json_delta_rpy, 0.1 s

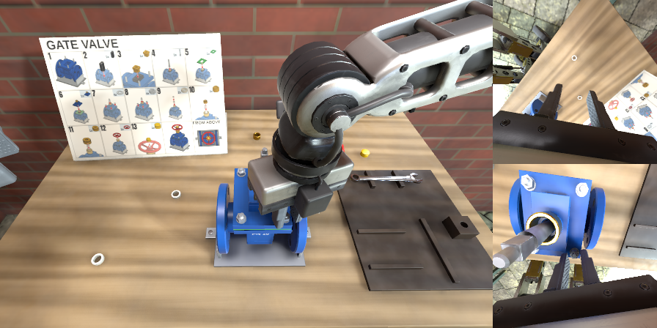R 293 -61 160, 0 0 -100, 34 -94 0, 20. L 301 284 274, 0 0 -100, 87 50 0, 43. Base. Head 0 49. Camera 118 0 475, 66 0 -75, 0 -100 0

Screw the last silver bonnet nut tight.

{"right": {"position": {"x": 0.0, "y": -0.5, "z": 0.8}, "rotation": {"roll": -0.1, "pitch": 0.0, "yaw": 12.2}}}
